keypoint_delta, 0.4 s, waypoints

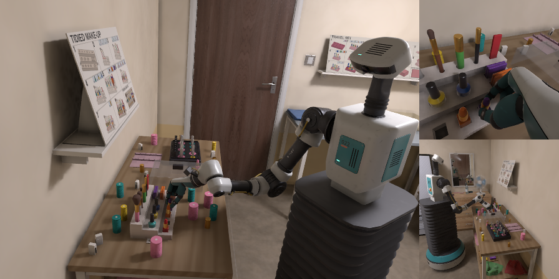R -100 700 982, -36 89 -30, -69 -4 72, 5, tips 16 32 125, 16 60 126, 7 45 62, -10 43 55, -22 42 51. Base. Camera 751, 3 39 92, 100 -8 0

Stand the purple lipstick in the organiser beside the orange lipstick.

R503494502508500492491499509t499493499i500509499m500499505r500498504l500499504 B500500500
